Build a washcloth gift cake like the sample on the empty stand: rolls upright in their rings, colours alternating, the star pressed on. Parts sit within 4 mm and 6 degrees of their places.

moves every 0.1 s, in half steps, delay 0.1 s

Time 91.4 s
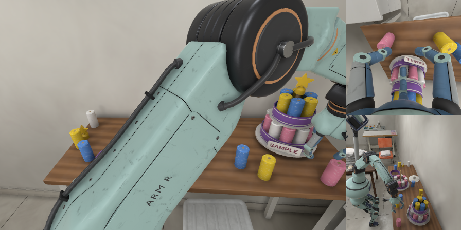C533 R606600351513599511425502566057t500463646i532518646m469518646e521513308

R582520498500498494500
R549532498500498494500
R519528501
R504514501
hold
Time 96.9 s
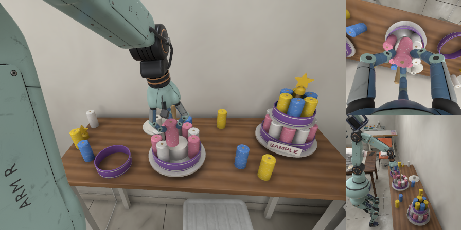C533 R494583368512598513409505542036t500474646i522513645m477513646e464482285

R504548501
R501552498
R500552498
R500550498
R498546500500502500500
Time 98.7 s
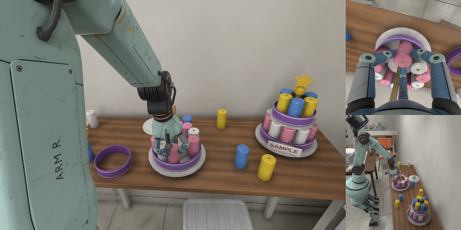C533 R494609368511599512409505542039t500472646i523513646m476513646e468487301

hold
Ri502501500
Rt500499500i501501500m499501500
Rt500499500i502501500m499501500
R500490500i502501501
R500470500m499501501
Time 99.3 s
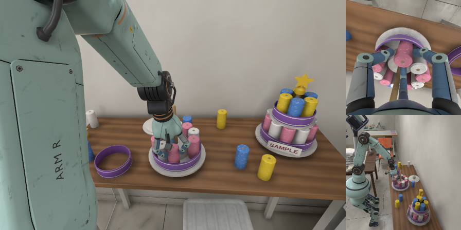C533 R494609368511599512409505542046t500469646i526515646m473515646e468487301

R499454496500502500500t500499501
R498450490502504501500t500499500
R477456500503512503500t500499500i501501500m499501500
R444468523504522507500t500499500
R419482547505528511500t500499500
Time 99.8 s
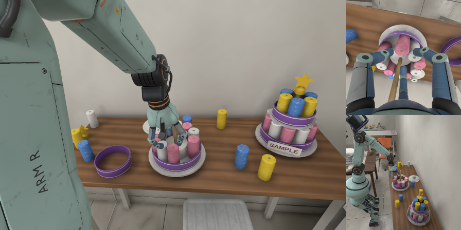C533 R490597368511599513412503548050t500467646i528516647m472517647e466484293

R412492560507528511500
R411500566507526511500t500499500i501500500m499500500
R412504568505524511500
R414506567505524511500t500499500
R414506567505524511500i501501500
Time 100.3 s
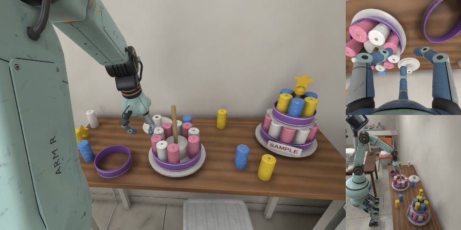C533 R467596384505599516427493568052t500466647i529517647m470517647e464486300

R414508569505524511500t500499500m499501500
R414508569505524511500
R414508569505524511500t500499500
R414508569505522511500i501500500
R412508570505522513500t500499500m499500500
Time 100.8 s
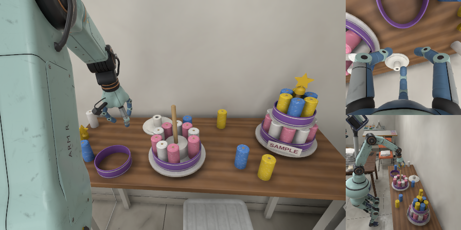C533 R446597401501598518444485581054t500465647i530518647m470518647e458493315

R414508569505524513500
R416508569505524511500t500499500i501501500m499501500
R414508569503522512500
R412508570503522512500t500499500i501501500m499501500
R414510569503524512500
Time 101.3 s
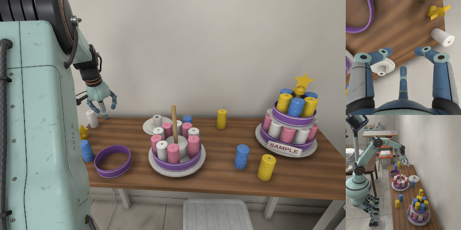C533 R422598420496598522465478591057t500464647i531518647m469518647e449504329

R416510569503524512500t500499500
R414508569503524514500
R416508567503522514500i501500500m499500500
R420512566503522512500
R435522554502520510500
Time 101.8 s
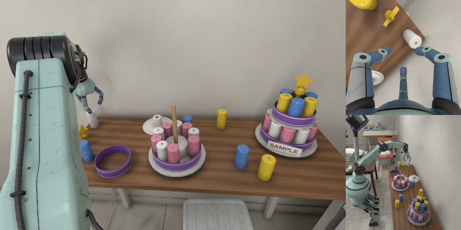C533 R397600440490596524490475596059t500462647i532519647m468519647e437524344

R463534532504516507500
R485530514503510505500
hold
R500504500500500502500
R500500500
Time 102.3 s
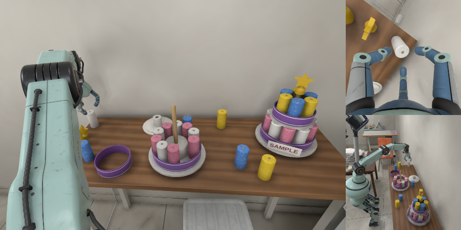C533 R390606446488596527502473596059t500462647i533519647m467519647e431538349

hold
hold
R498514507
R497528511t500501500i499500500m501500500
R496536509
R499538502m501499500
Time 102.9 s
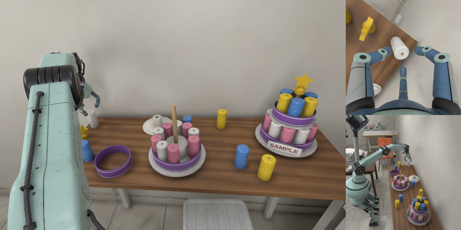C533 R389609447488596527501473596059t500463647i533519647m467519647e431541351

R500534500t500501500
R500528500
R500518500
hold
hold
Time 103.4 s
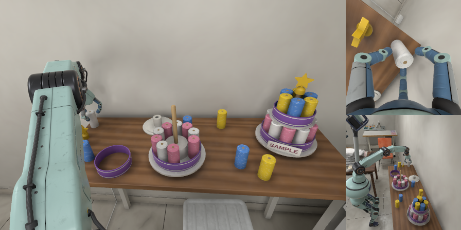C533 R389617447488596527502473596057t500464647i532519647m468518647e430544352

Rt500506500i495497500m506497500
Rt500512500i490494500m511494500
Rt500512500i490494500m511494500
Ri492495500
Rt500504498i495497498m506496497
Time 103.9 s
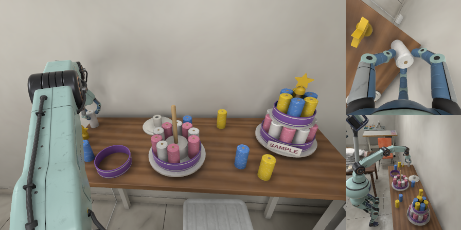C533 R389617447488596527502473596039t500473647i525514647m476514648e430544352

Rt500510495i487493493m514491492
R500498500i486492493m515491492
R503484495i487493494
R507470486500502500500i488494495m514492494
R522460464500506500500m513492494
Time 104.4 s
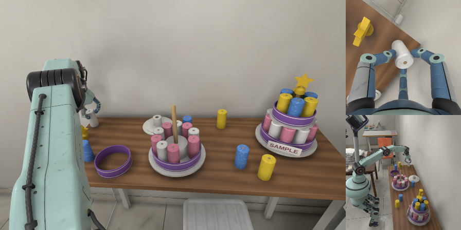C533 R390615447488596527502473596037t500474646i523513646m477513646e431543351

R539458441500508500500
R558458429500508500500t500511495i487494494m514491493
R571464428498510500500t500513494i485492493m516490492
R576468433498510500500t500515494i483491492m518489491
R578470435498510500500m519488490
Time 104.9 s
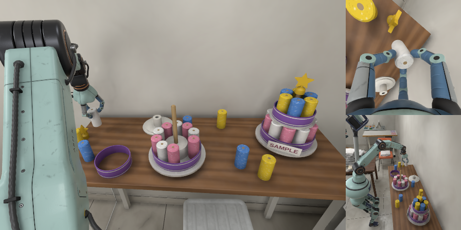C533 R401605432489595528509472596037t500474646i523513646m477513646e439517339

R578470435498510500500t500515494
R578470435498510499500i483491492
R580472434498510499500
R581472436498510500500
R581472438498512500500
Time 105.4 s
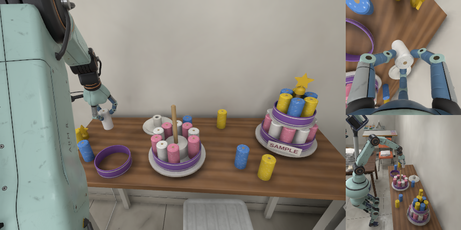C533 R425597412491595529518473594037t500474646i523513645m477513646e451498322

R584472440498512499500
R584472441498510499500
R585472443498510500500
R585472443498510500500
R587472445498510500500
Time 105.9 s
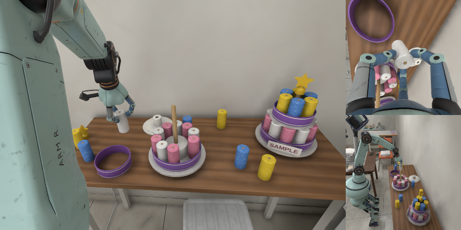C533 R448589396493595530528473592037t500474646i523513645m477513646e461488304

R588472449498510499500
R591472450498510499500
R591474452500510500500
R592474456500512500500
R594472457498512499500
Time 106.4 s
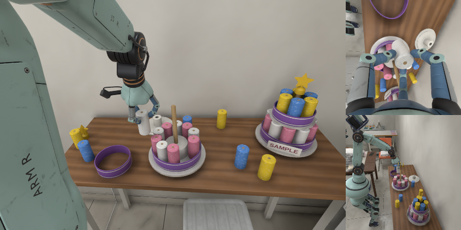C533 R472582382495595531537473589037t500474646i523513645m477513646e464483288

R595472459498510499500
R596474463500510500500
R597480467500510500500
R586502472500512500500
R571526478500512498500
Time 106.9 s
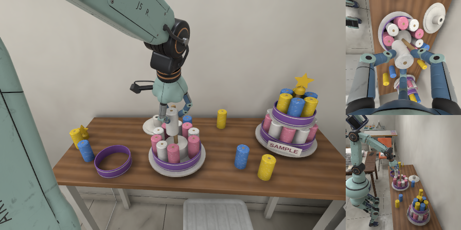C533 R495576372497595531544473586037t500474646i523513645m477513646e462482281

R543536489500508498500m518487491
R518534498500506500500
R504520501
hold
R500500498498500499500
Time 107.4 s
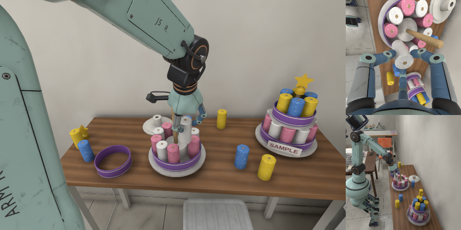C533 R505583369499595532551473582037t500474646i522513645m476512646e465482285

hold
hold
R500518502
R501538504498500500500
R500548502i484491493
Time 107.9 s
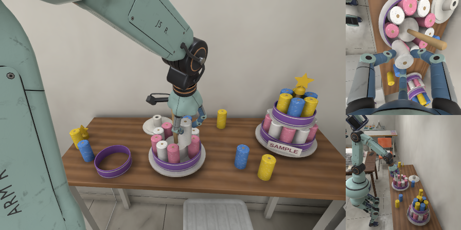C533 R505586369499595530550474582037t500474646i522513645m476512646e465482286

R500552500
R500552500
R500552500
R500548500
R500544498
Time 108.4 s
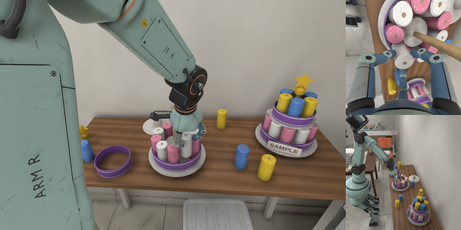C533 R505600370499596530551475583037t500474646i522513645m476512646e470484294

R500538500
R500532500
R500526500
R500518500
R500510500
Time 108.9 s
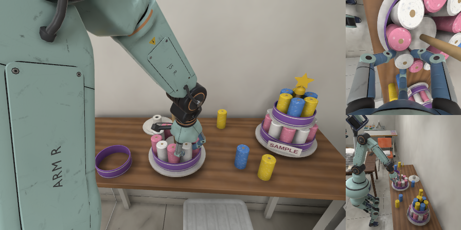C533 R505609370499596530550475583037t500474646i522513645m476512646e473487300

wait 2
Rt499516493i485490493
Rt500512495i488492495m514490493
Rt500504499i496497499m505497499
Rt500499500i501501500m499500500
Rt500497500i502502500m497502500
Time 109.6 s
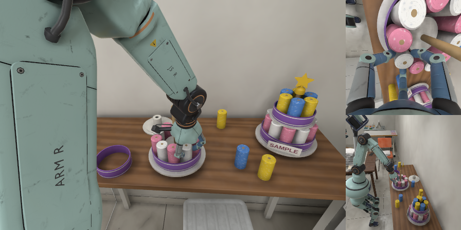C533 R505610370499595530550475583037t500473646i523513646m476513646e473487300

Rt500496500i503502500m497502500
hold
Ri502501500m498501500
Rt500499500i502501500m498501500
R500498500t500499500m499502500
R500482500t500499500i502501501
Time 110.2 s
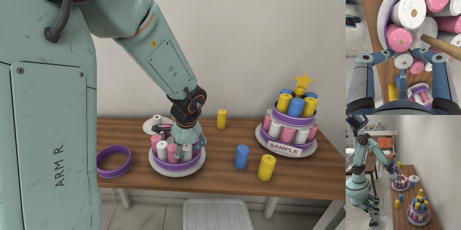C533 R505610370499595530550475583047t500468646i527515646m472515646e473487300

R500462500t500499500
R500450498
R501444498500498498500t500499500i501501500m499500500
R508430500495492497500
R516416506493486496500t500498500i501501500m498501500
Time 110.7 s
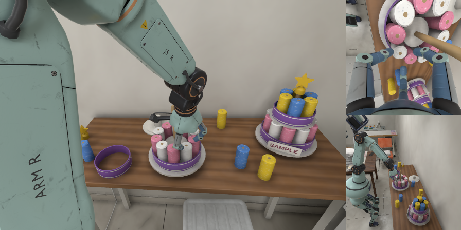C533 R505598369500596529549475583050t500467646i529517647m471516647e470485294

R527426534491482496500
R534450568488480495500i501501500
R530488594488482495500
R518518603491484496500t500499500i501501500m499501500
R497532604491484498500
